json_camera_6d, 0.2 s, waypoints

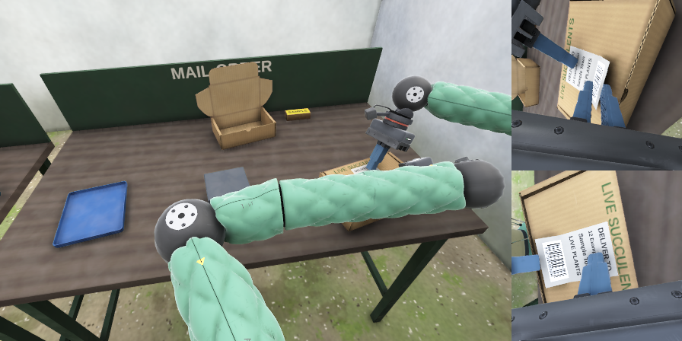R 332 -14 749, -31 87 38, -36 -48 80, 0. L 348 37 671, -16 6 98, 28 96 -2, 13. Base. Camera 1416, -3 -74 -67
{"right": {"position": [0.332, -0.014, 0.749], "rotation": [-0.878, -0.113, -0.465, -0.361, -0.481, 0.799], "gripper": 0.000}, "left": {"position": [0.348, 0.037, 0.671], "rotation": [0.946, -0.276, 0.173, 0.283, 0.959, -0.016], "gripper": 0.013}, "base": [0.000, 0.000, 0.000]}

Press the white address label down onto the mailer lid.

{"right": {"position": [0.332, -0.011, 0.752], "rotation": [-0.879, -0.112, -0.464, -0.361, -0.481, 0.799], "gripper": 0.000}, "left": {"position": [0.358, 0.046, 0.643], "rotation": [0.946, -0.276, 0.173, 0.282, 0.959, -0.016], "gripper": 0.013}, "base": [0.000, 0.000, 0.000]}
